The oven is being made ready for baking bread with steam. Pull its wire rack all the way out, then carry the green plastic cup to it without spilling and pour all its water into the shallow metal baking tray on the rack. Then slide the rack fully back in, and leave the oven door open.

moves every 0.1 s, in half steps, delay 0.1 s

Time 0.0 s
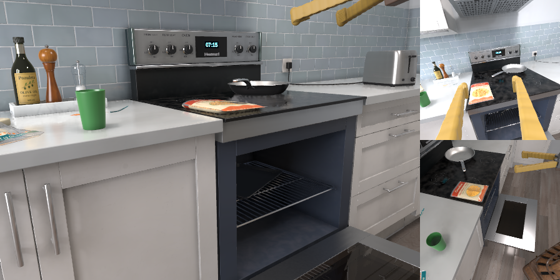C514 R570477476454524585588499548140

hold
R506504501498500502500
R515510506497500505500
R530522511491502510500
R548536518486504514492
R561552526481506521500
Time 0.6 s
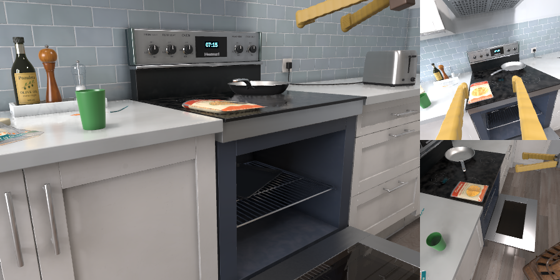C514 R575481478453525585588507547139

R568568531476508524488
R567578535474508527500
R563586538474510527487
R555590539476512524500
R547594541475512522487
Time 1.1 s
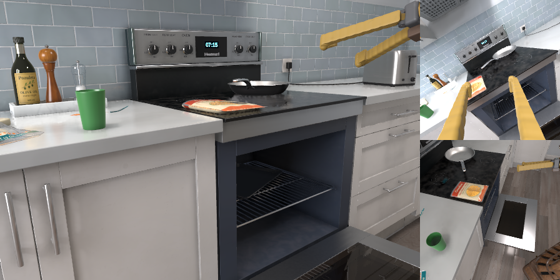C514 R594504488452533581585540534115

R539596542475510522500
R533598541477510522488
R525602540477512522500
R519602541477512520488
R515602542479512520500
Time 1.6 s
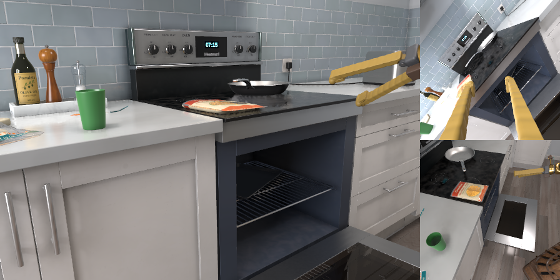C514 R602529498451539578577562517097

R511604541479512518488
R505604540481510517500
R501604540481510517487
R497604541480512515500
R494604539482512515487
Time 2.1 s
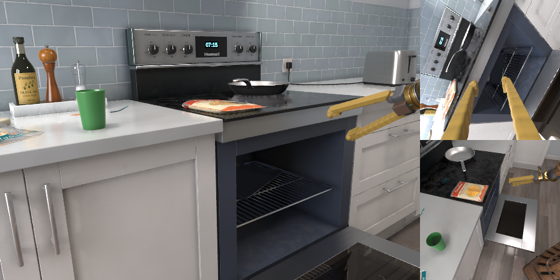C514 R604561511451546574564577495073

R490604538482512515500
R488604538482510515488
R484604539484510513500
R482604537484512513488
R480602538484512513500
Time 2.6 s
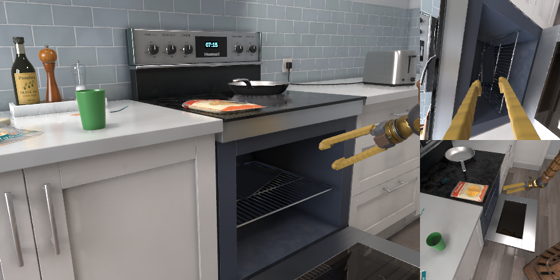C514 R600589522451550571551583477052

R480602538486510513488
R478602538486510511500
R475598535486510511500
R477590532488510510500
R478580528489510508500
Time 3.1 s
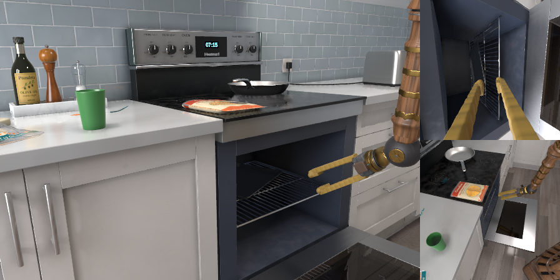C514 R594614531451554568540584462040

R482562523493508505500
R487546516494506503500
R492532512496504503500
R491526508496502503500
R495516507
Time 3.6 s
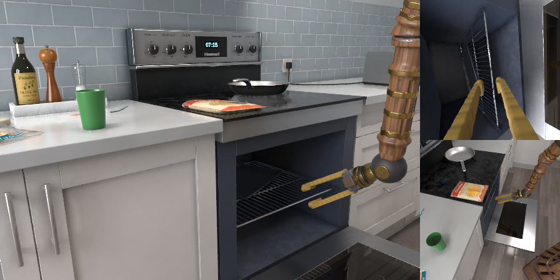C514 R590629536451556567534583455040

hold
R500500500
hold
R500500500500502500494
R497504505
R490508512500500500493
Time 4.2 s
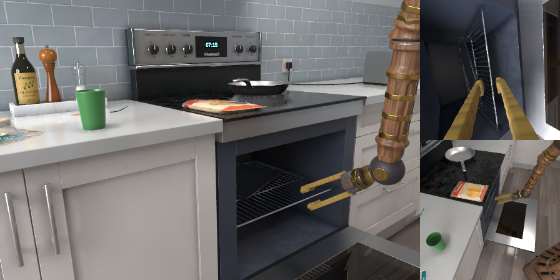C514 R590630537452556567533583455040

R482520523
R472532537
R467536546500502500496
R469534544
R470534537
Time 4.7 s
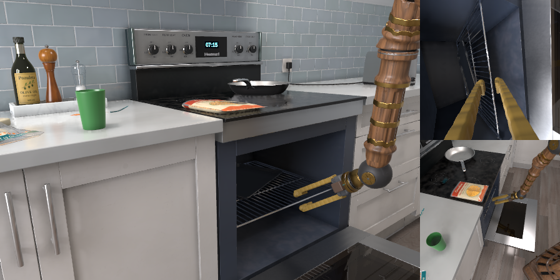C514 R583638546452556567533583454032

R475528535
R479526530
R479522530502500500468
R484518523
R490510514
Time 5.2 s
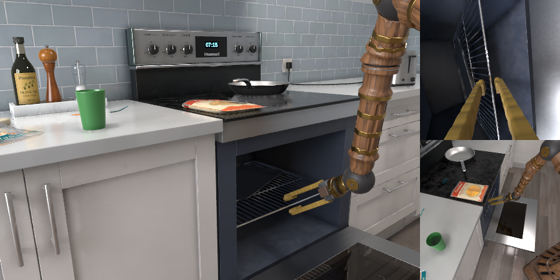C514 R576645555452556567533583454024

R495504507
R498500502500500500500
hold
hold
R498500502500500500510
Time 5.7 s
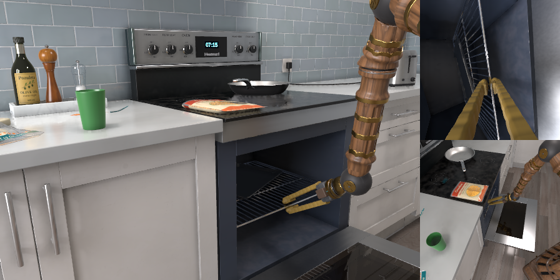C514 R576646555451556567532583455013

hold
R500500502
R500500500498500498494
R503500495498500498493
R510498486500500498480
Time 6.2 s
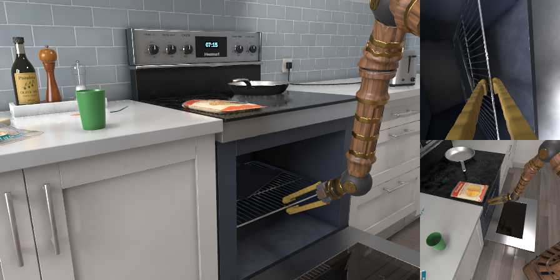C514 R576646555451556567532583455020

R520498472
R528498461
R539500445
R551504429
R558508419
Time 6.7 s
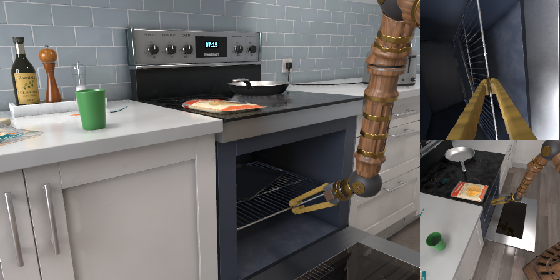C514 R583645545452556568533583455000

R558508419
R559508419
R558502421
R556498422
R556498422
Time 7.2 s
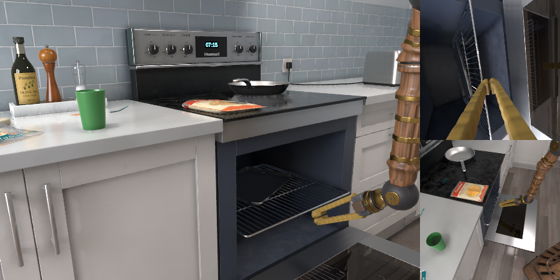C514 R598646526452556568533583455000

R554498424
R553500428
R546500436498500500500
R537500445
R532500458
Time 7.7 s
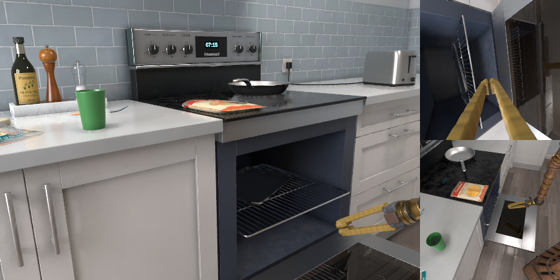C514 R612645506452556568533583455000

R527500465
R523498468
R523498470
R516500475
R510500484
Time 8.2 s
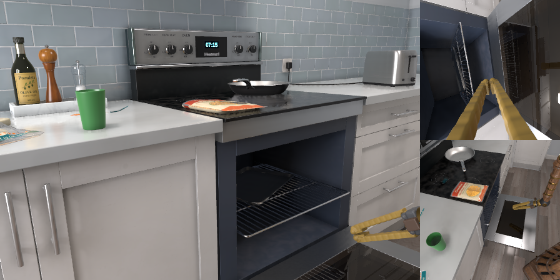C514 R620645495452556568533583454000

R507500493
hold
hold
R493498509500500498532
R485498521
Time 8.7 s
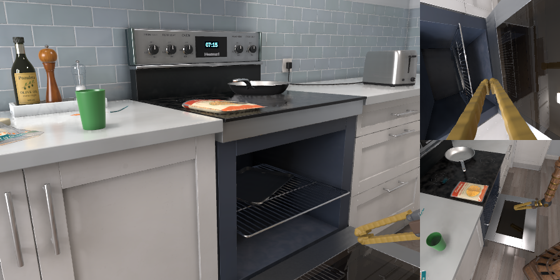C514 R621645493452556567533583454000

R470496537
R459494556
R450494567
R447494574500500500500
R446494576
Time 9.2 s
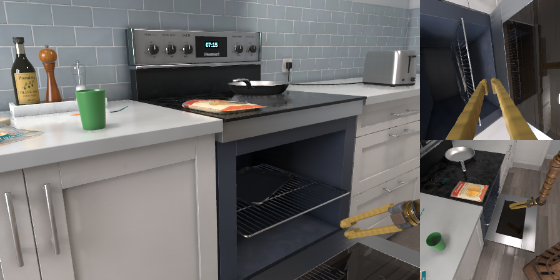C514 R611644507452557567534582454018

R446492576
R445492574
R449494571
R456496562
R460498553
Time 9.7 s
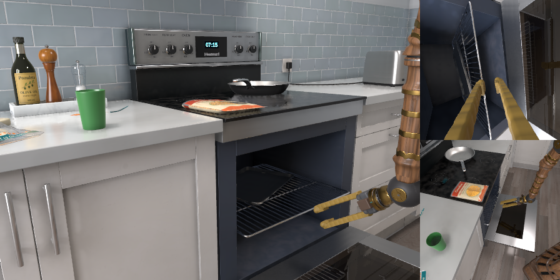C514 R596643528452557567534582454032

R465502546
R470508539
R477514532
R480516528
R485512519
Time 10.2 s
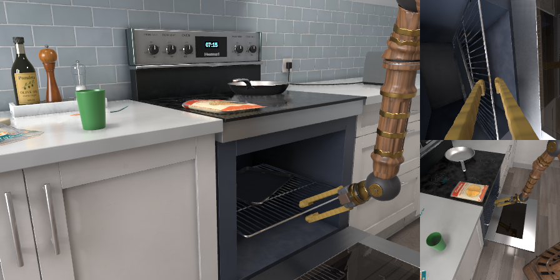C514 R588645539452557567534582454032

R492506512
R497502507
hold
hold
R500500498500500502468
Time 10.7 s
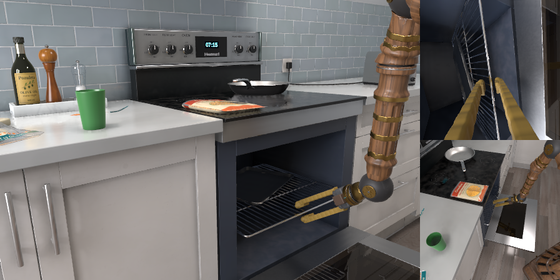C514 R586647541452557567533582454032

hold
R502500500500500500500
hold
hold
hold
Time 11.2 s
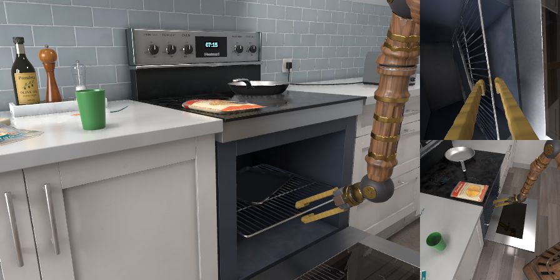C514 R586647541452557567533582454030

hold
hold
hold
hold
hold
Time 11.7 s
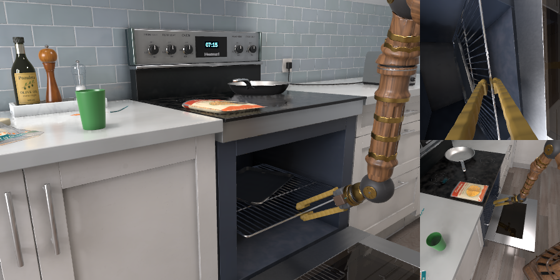C514 R586646542452556568532583455016

hold
R505502491
R511502482
R523502466
R533502452
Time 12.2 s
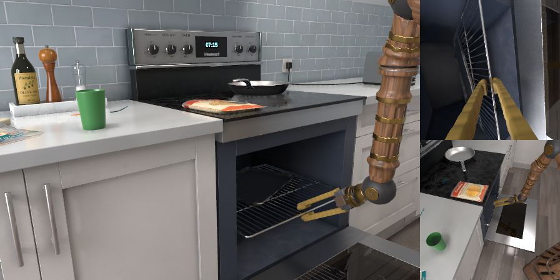C514 R588646539452555568532584455016

R544502436
R553502426
R558502419
R557500417
R558500419
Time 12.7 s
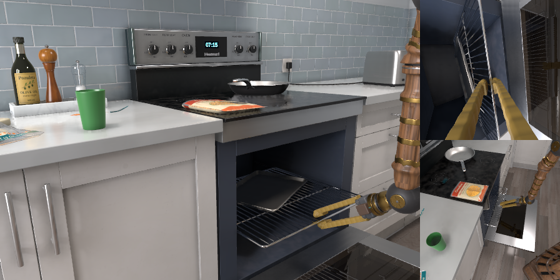C514 R601646521451555568532584456016

R556500422
R549500431
R541500442
R533500454
R528500461
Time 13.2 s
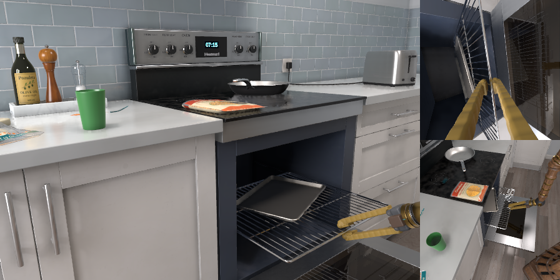C514 R614646503451555568532584455015

R525500465
R523500468
R516500475
R512498484
R507500491
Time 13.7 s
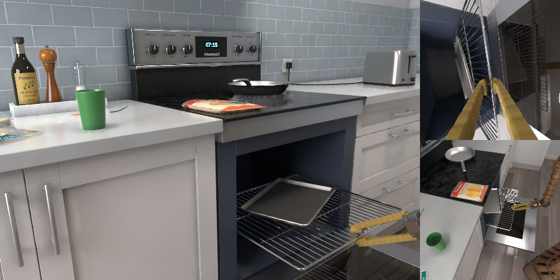C514 R619646495451555568532584455015

hold
R505500493
hold
R503502495498500498518
hold
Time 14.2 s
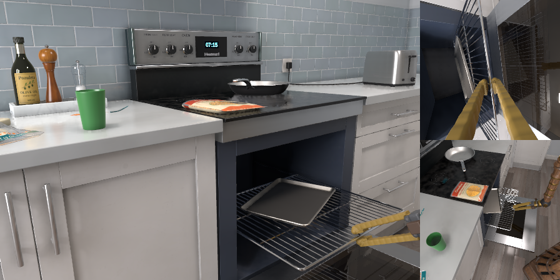C514 R620646495451555568532583455013

R502502498
hold
hold
hold
hold
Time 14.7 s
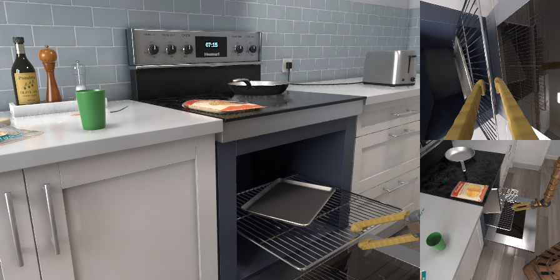C514 R620646494452556567533583454032

hold
hold
R505492491
R511482482
R519466466502498498500
R519448454501494496500
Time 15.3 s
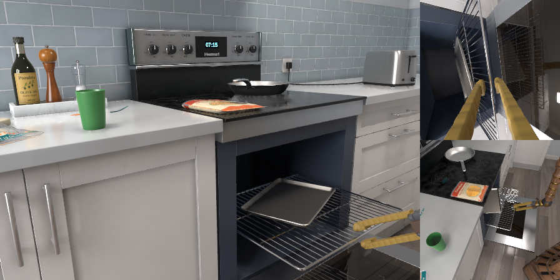C514 R622644491452556567533583454032

R498424454505486491500
R471408460510476486500
R452402469512470484500
R443402475513468484509
R439402476513466484500
